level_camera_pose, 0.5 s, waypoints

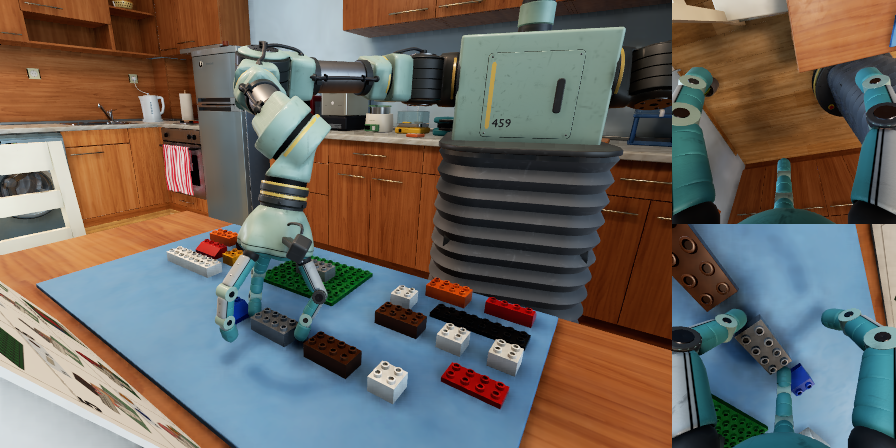R -92 265 412, -17 96 -22, -98 -14 14, 83, tips 0 -50 147, 43 25 146, -43 25 146. L 527 40 289, 0 100 0, -94 0 34, 142, tips 0 82 147, 71 -41 147, -71 -41 147. Base. Camera 1050, 0 31 95, 100 0 0
R477566353483596478402486514083t500500500i500500500m500500500 L632510322500600500406500534142t500500500i500500500m500500500 B500500500

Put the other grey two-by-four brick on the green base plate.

R477566353483596478402486514061t500509499i485491501m509495500
